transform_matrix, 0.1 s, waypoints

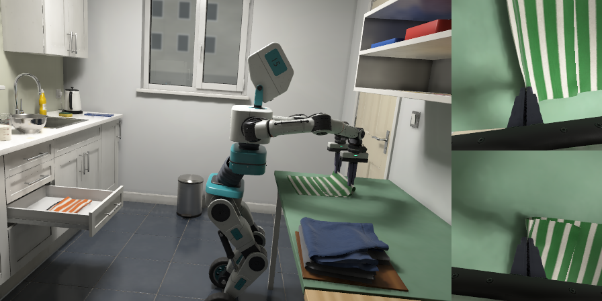R 570 -122 858, 2 0 -100, -100 -4 -2, 2. L 560 121 858, 2 0 -100, -100 -4 -2, 2. Base. Camera 2 -1923 1353, -4 98 -20, 100 6 7
right matrix: 0.041 -0.999 0.022 0.570 -0.999 -0.041 -0.004 -0.122 0.005 -0.021 -1.000 0.858; gripper: 0.002
left matrix: 0.039 -0.999 0.021 0.560 -0.999 -0.039 0.000 0.121 0.000 -0.021 -1.000 0.858; gripper: 0.002
base: 0.000 0.000 0.000

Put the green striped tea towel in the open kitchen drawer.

right matrix: 0.040 -0.999 0.032 0.569 -0.999 -0.040 0.003 -0.121 -0.002 -0.032 -0.999 0.862; gripper: 0.003
left matrix: 0.040 -0.999 0.032 0.559 -0.999 -0.040 -0.004 0.121 0.005 -0.032 -0.999 0.862; gripper: 0.005
